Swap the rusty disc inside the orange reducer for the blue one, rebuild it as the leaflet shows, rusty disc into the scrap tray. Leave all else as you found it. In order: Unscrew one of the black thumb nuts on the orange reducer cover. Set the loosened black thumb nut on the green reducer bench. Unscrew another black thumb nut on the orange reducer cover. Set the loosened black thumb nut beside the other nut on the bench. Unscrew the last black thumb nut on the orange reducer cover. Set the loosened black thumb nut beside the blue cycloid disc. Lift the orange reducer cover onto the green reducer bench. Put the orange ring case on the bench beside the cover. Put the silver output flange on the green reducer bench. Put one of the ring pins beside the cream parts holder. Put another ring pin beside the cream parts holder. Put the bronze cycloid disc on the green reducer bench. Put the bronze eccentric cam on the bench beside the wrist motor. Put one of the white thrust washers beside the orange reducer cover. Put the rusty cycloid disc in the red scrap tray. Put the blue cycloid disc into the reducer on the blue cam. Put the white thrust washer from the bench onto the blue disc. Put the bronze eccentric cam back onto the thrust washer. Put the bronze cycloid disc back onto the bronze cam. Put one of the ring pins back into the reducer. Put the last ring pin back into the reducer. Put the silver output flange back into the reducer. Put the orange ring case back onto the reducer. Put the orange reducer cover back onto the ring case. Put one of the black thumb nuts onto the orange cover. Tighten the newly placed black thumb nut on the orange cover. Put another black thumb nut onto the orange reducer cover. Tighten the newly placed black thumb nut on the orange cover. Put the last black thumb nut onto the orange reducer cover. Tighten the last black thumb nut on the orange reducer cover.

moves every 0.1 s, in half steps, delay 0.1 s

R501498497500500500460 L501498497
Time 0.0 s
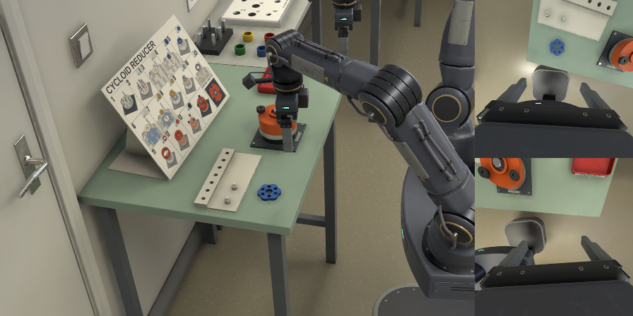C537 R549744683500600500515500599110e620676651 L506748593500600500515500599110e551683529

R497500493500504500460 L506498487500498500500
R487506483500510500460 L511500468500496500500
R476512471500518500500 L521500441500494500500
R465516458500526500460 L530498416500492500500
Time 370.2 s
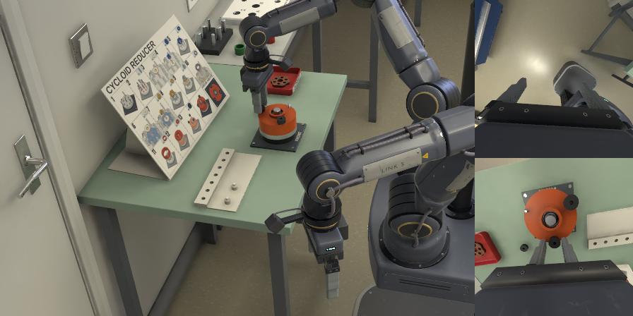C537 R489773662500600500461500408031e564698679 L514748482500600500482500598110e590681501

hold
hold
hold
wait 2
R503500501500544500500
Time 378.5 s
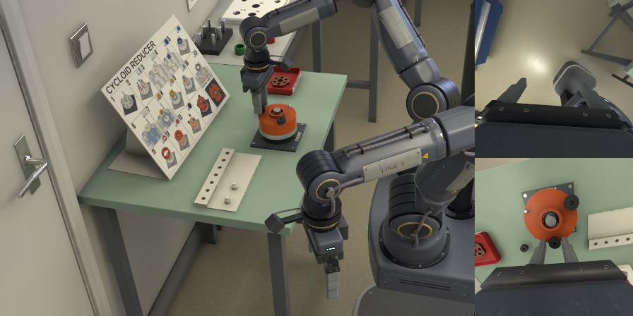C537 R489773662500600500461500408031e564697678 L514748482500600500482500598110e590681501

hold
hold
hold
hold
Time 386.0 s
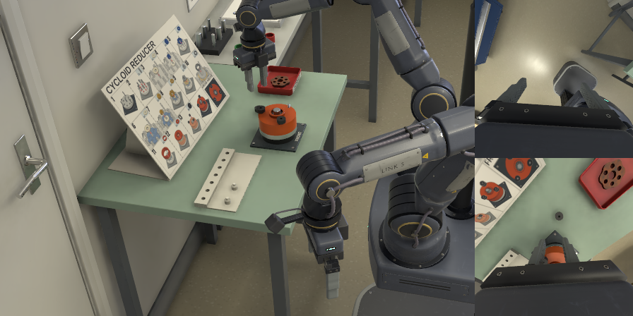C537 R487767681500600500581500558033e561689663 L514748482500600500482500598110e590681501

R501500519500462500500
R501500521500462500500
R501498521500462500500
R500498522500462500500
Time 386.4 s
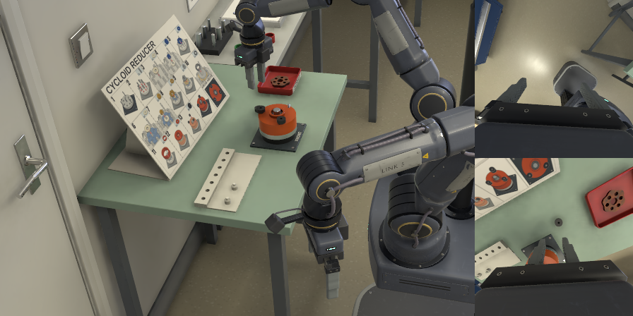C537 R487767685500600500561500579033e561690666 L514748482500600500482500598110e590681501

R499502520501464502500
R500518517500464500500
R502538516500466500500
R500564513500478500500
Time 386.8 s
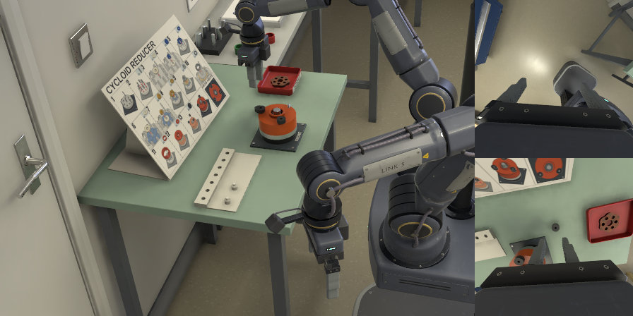C537 R487772689500600500538500593033e560693669 L514748482500600500482500598110e590681501

R502576506500490500500
R503564501
R502540499501498502500
R502518499
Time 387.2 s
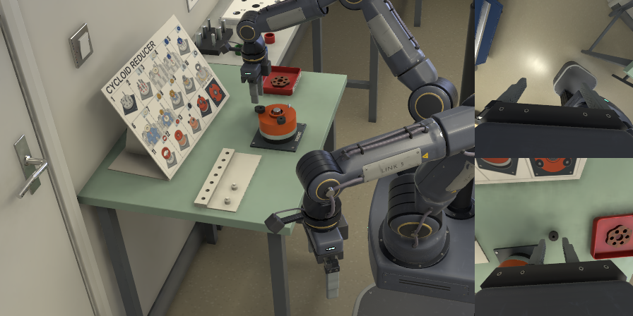C537 R487785690500600500533500595033e557696671 L514748482500600500482500598110e590681501

hold
hold
R502512499500502500500
R502526499
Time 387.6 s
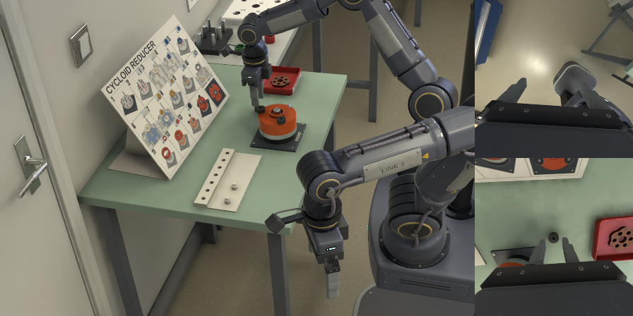C537 R487786690500600500533500594033e556697672 L514748482500600500482500598110e590681501

R502530499500502500500
R502524499
R502514499
hold
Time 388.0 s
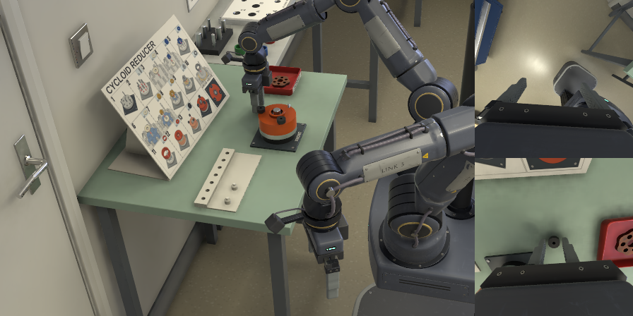C537 R487792690500600500534500594033e555698672 L514748482500600500482500598110e590681501

hold
R503498501500500500467
hold
R502498499
hold
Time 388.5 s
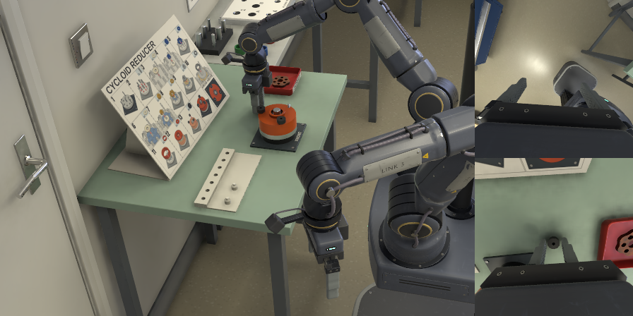C537 R487792690500600500534500594024e555698672 L514748482500600500482500598110e590681501

hold
hold
R502478499
R502454499
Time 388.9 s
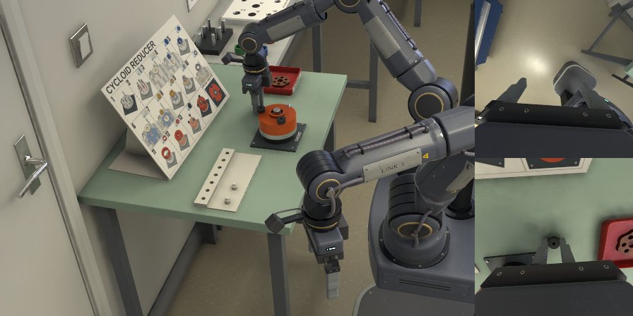C537 R487791690500600500534500594023e555698672 L514748482500600500482500598110e590681501

R502432499
R502420499
R503412497500496500500
R506414493500490500500
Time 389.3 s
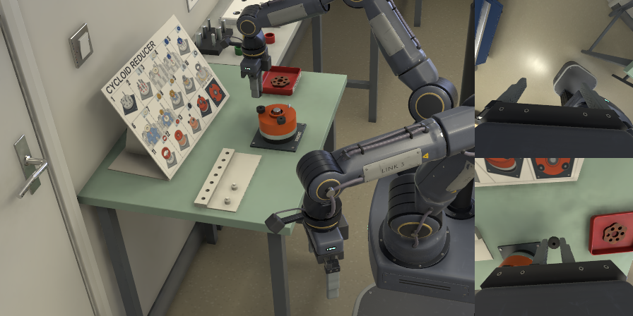C537 R487774690500600500533500594023e560693670 L514748482500600500482500598110e590681501

R512436487500478500500
R518462480499468498500
R522482479499464498500
R521494477500462500500
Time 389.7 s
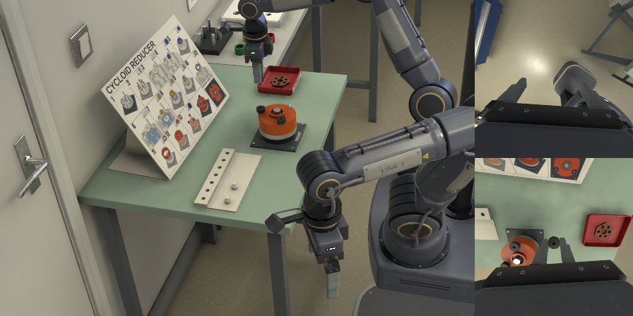C537 R490764686500600500512500599023e565689668 L514748482500600500482500598110e590681501

R522498479500464500500
R522498479500464500500
R521498477500464500500
R521500477500464500500
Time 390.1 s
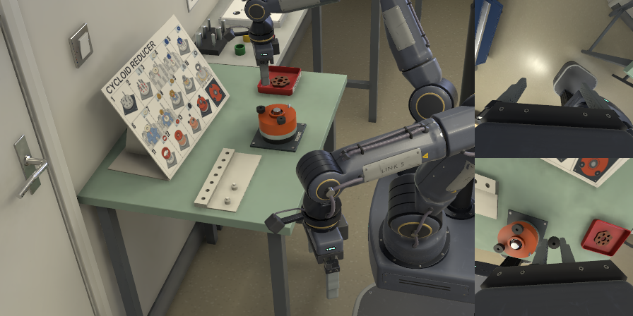C537 R495764681500600500482500598023e569687668 L514748482500600500482500598110e590681501

R521498477500462500500
R521498477500462500500
R521498477500464500500
R523500476500464500500
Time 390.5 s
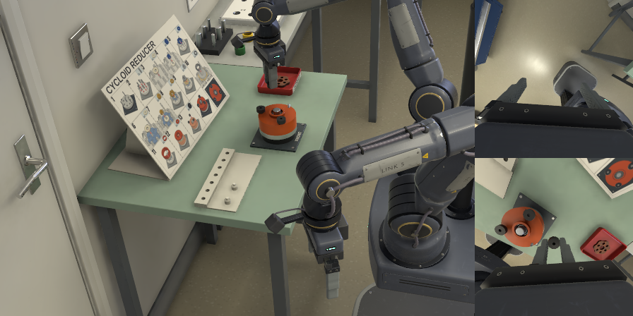C537 R499764676500600500455500589023e574685667 L514748482500600500482500598110e590681501

R522500479498464501500
R522498479498464501500
R522498479500462500500
R521498477500462500500
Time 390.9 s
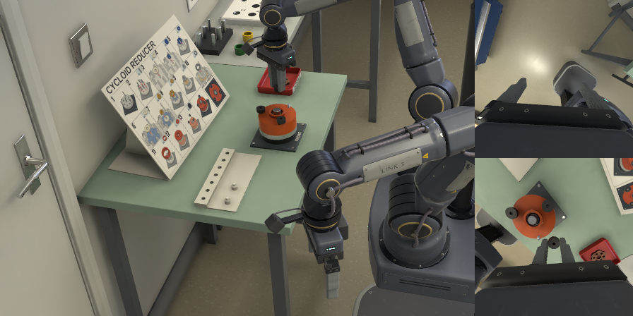C537 R503764672500600500435500576023e578683667 L514748482500600500482500598110e590681501

R521498477500464500500
R521500477500464500500
R520504480500466500500
R517510483500470500500
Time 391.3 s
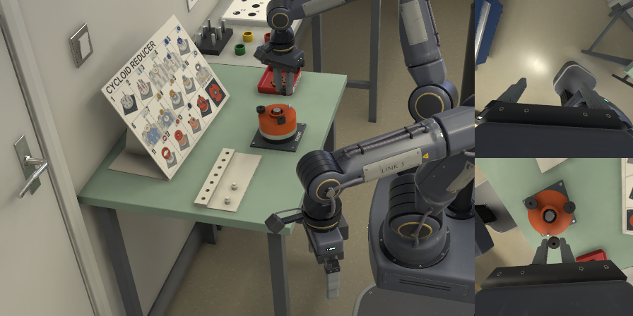C537 R507765667500600500417500555023e582682666 L514748482500600500482500598110e590681501

R512520487500480500500
R507526495
R502520499e495506510
R500506500500500500500
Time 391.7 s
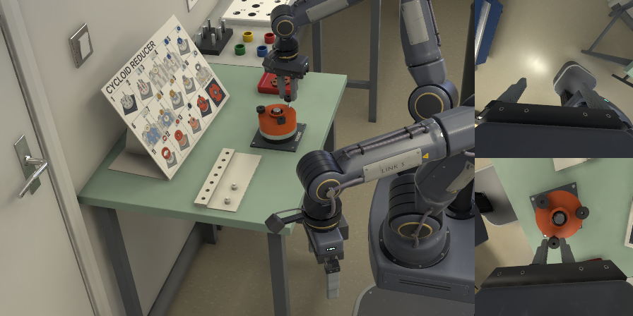C537 R508770665500600500412500548023e581683667 L514748482500600500482500598110e590681501

hold
R502498499
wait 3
R504500499
R504502499
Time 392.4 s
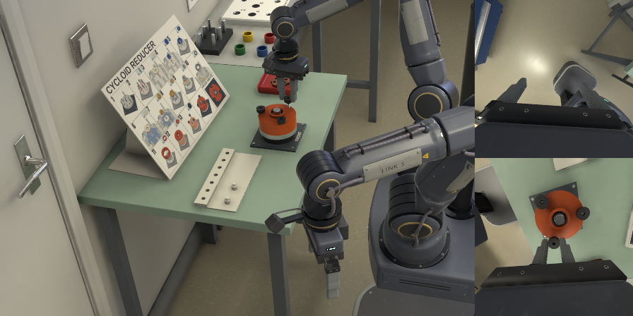C537 R508770665500600500412500548023e581683667 L514748482500600500482500598110e590681501

R503502501
R501502502
R501504502
R502504499
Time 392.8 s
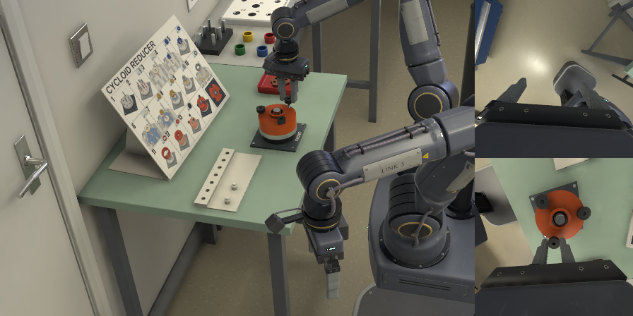C537 R508771665500600500412500548023e581683668 L514748482500600500482500598110e590681501

hold
R502502499
R502504499
R503504501
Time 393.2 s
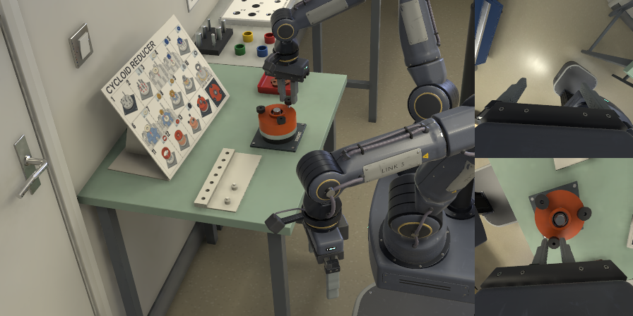C537 R509771665500600500412500548023e581683668 L514748482500600500482500598110e590681501

R503504501
R502506499
R502504499
hold
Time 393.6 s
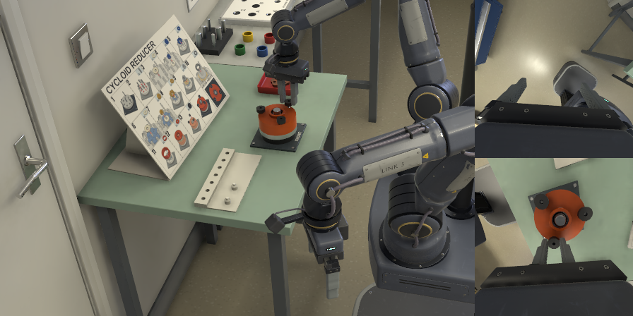C537 R508772665500600500412500548023e581683668 L514748482500600500482500598110e590681501

hold
R502500499500544500500
R502500499500588500500
R502502499500608500500
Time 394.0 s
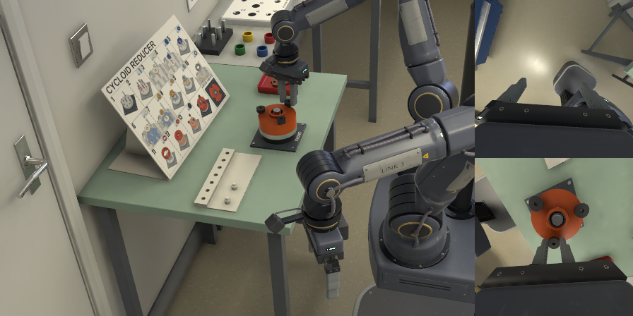C537 R508772665500600500439500579023e580683667 L514748482500600500482500598110e590681501

R502502499500606500500
R502502499500606500500
R504502499500608500500
R504502499500608500500
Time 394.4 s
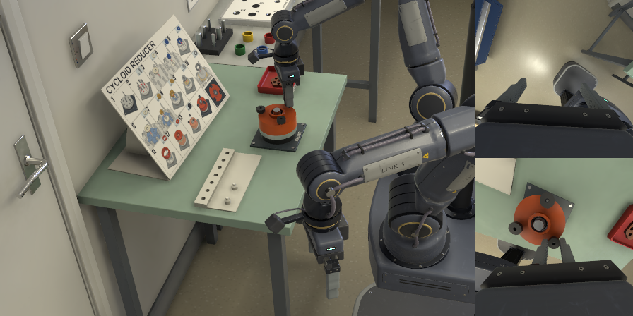C537 R508772665500600500515500599023e580681664 L514748482500600500482500598110e590681501

R504502499500606500500
R504502499500606500500
R504502499498606501500
R504502499498604501500
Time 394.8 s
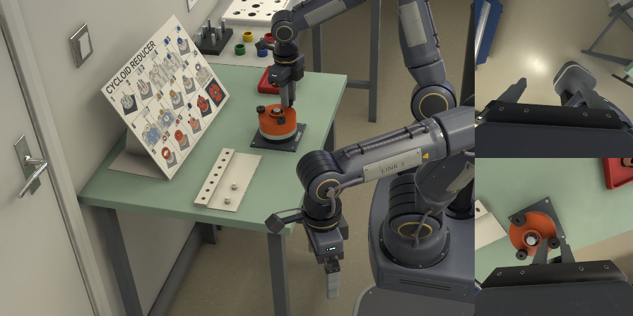C537 R508772665500600500575500567023e579680661 L514748482500600500482500598110e590681501

R504502499500606500500
R504502499500606500500
R501502497498610501500
R501502497498608501500
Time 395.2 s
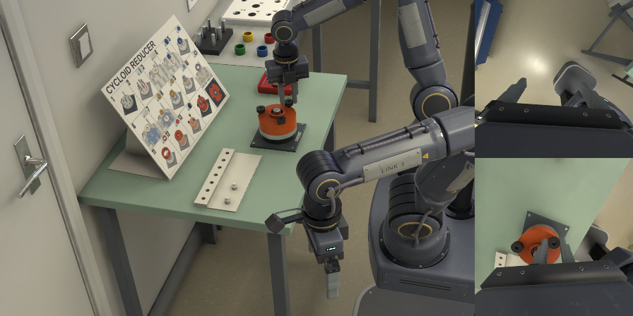C537 R508772665500600500600500493023e579679658 L514748482500600500482500598110e590681501

R501502497500608500500
R501502497500608500500
R501502497498608501500
R501502497498608501500
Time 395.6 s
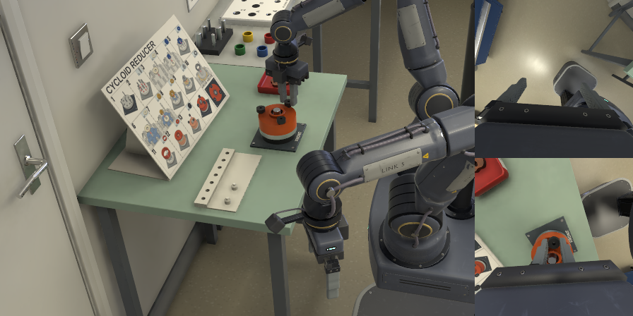C537 R509772665500600500565500424023e578678655 L514748482500600500482500598110e590681501

R502502499500600500500
R502502499500564500500
hold
R502502499500504500500
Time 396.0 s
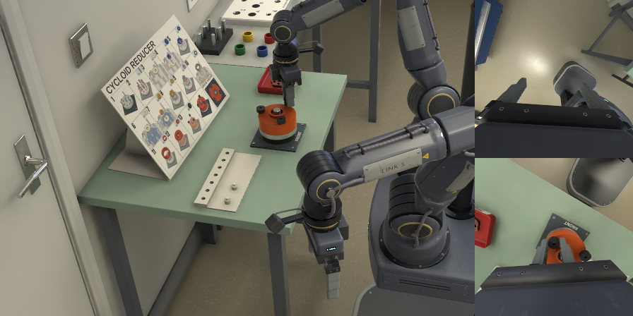C537 R509772665500600500522500402023e577678653 L514748482500600500482500598110e590681501

Re501502508
hold
hold
R502500499500500500500
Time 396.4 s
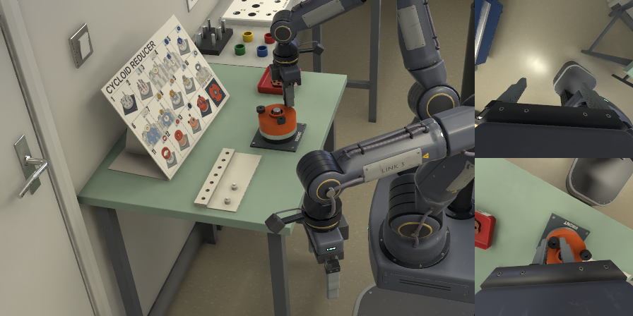C537 R509772665500600500521500402023e577678654 L514748482500600500482500598110e590681501

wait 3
R502500499500498500510
R502500499500500500508
R502500499500500500500
hold
hold
R501498502
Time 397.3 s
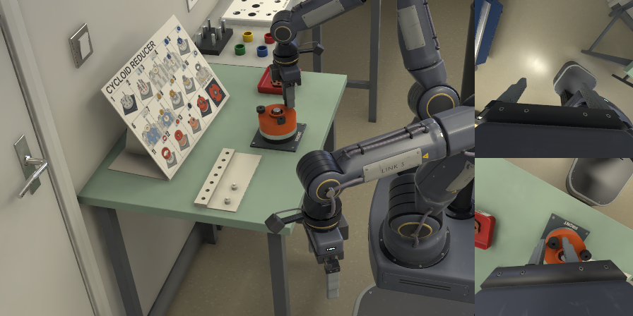C537 R509773665500600500521500402031e577678654 L514748482500600500482500598110e590681501

R501498502500496500500
R502500499500462500500
R502500499500422500500
R502500499500398500500
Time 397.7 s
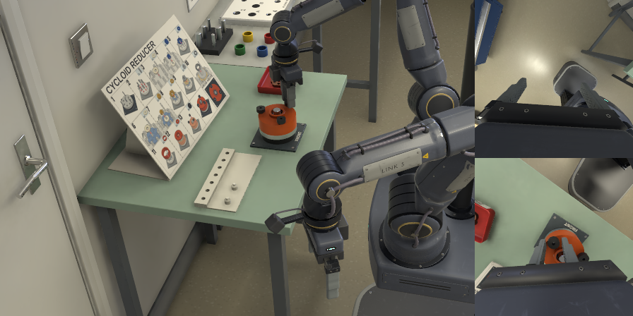C537 R509773665500600500548500412031e577678655 L514748482500600500482500598110e590681501

R502500499500394500500
R502500499498394501500
R501498502498396501500
R501498502501394502500
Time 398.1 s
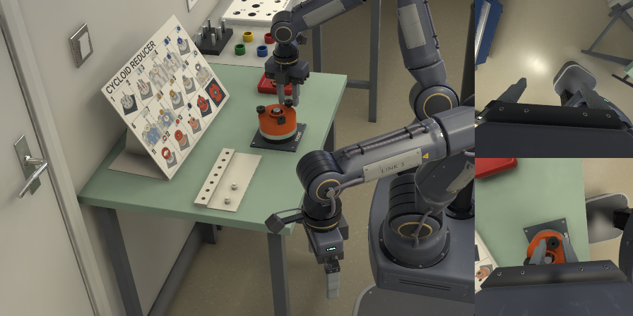C537 R509773665500600500596500472031e578679658 L514748482500600500482500598110e590681501

R502498499501392502500
R502498499500394500500
R502498499500394500500
R502500499500396500500
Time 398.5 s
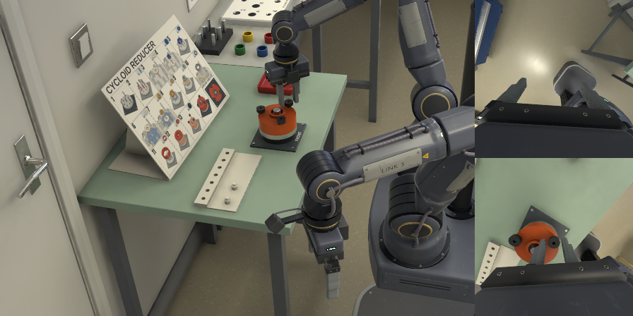C537 R508773665500600500587500549031e579680661 L514748482500600500482500598110e590681501

R502500499500392500500
R503500501500394500500
R503498501500392500500
R502498499500394500500
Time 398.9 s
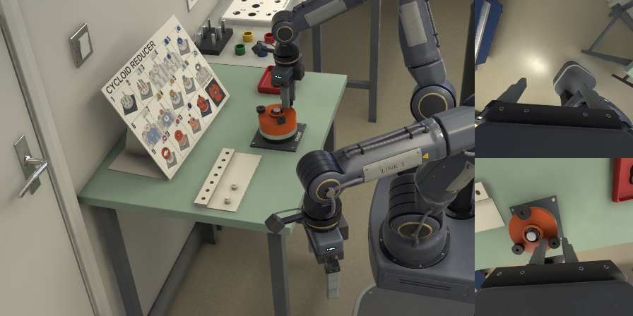C537 R509773665500600500526500597031e580681663 L514748482500600500482500598110e590681501

R500498500500394500500
R500498500500394500500
R502498499501394502500
R503500501501394502500
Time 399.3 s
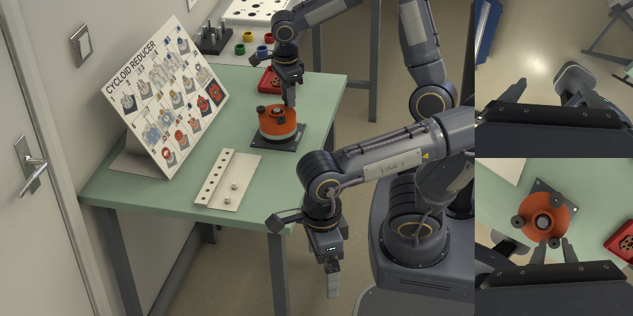C537 R508773665500600500449500586031e580682666 L514748482500600500482500598110e590681501

R503500501500394500500
R502498499500396500500
R502498499500396500500
R502500499500394500500
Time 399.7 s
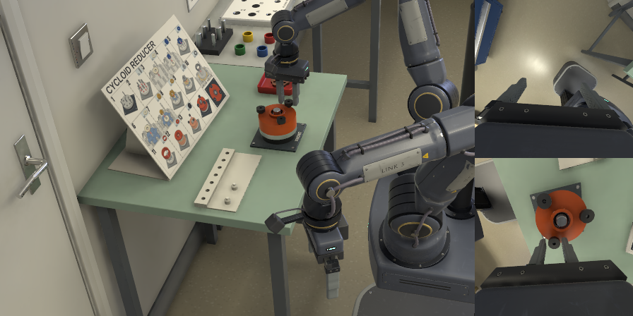C537 R509772665500600500403500524031e581683668 L514748482500600500482500598110e590681501

R500500500501394502500
R500498500501392502500e503510520
R503498501500394500500
R503500501500394500500
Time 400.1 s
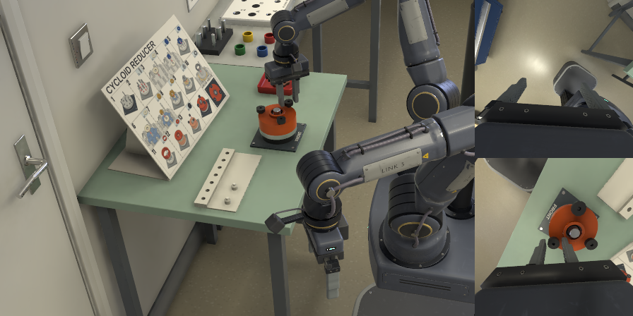C537 R509772665500600500421500439031e581685672 L514748482500600500482500598110e590681501

R502498499500394500500
R502498499500430500500
R500500500501470502500
R502500499
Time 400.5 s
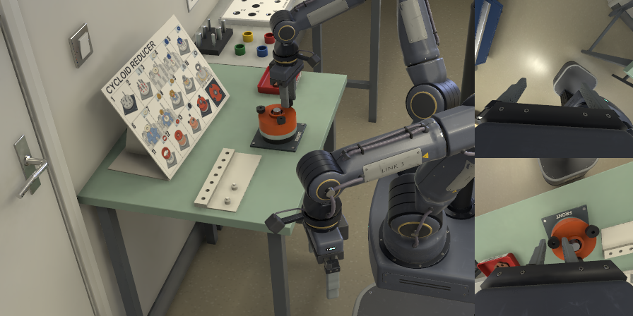C537 R508773665500600500452500412031e581686674 L514748482500600500482500598110e590681501

R502498499500500500481
hold
hold
hold
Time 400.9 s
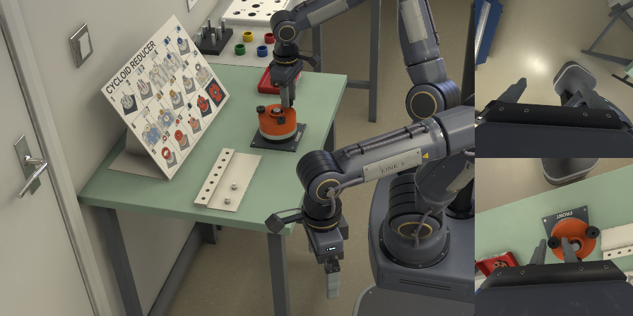C537 R509772665500600500452500412023e581686674 L514748482500600500482500598110e590681501

hold
hold
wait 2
R502500499500544500500
R502500499500588500500
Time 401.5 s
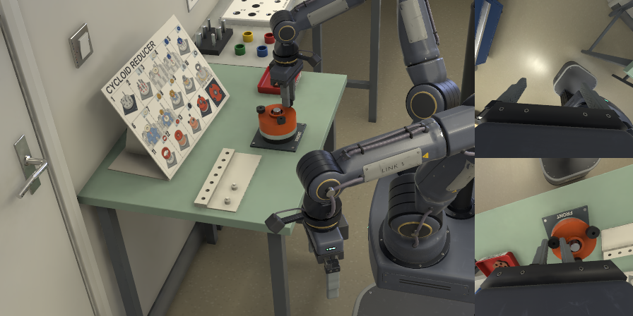C537 R509772665500600500442500419023e581686673 L514748482500600500482500598110e590681501

R502500499500606500500
R502500499500606500500
R502500499498608501500
R502500499500608500500
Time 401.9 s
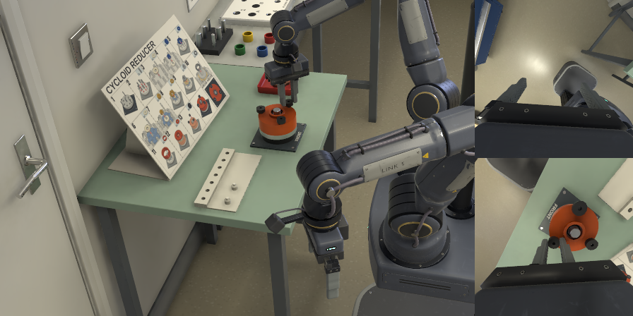C537 R508772665500600500401500485023e581684670 L514748482500600500482500598110e590681501

R502500499500606500500
R502500499500606500500
R502500499500608500500
R502500499500608500500
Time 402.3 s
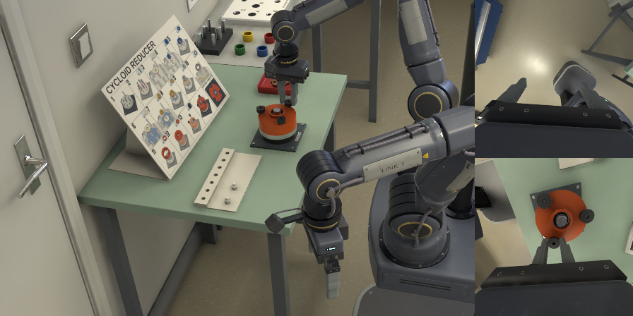C537 R508772665500600500426500567023e580683667 L514748482500600500482500598110e590681501

R502500499500606500500
R502500499500606500500
R502500499500606500500
R502500499500604500500
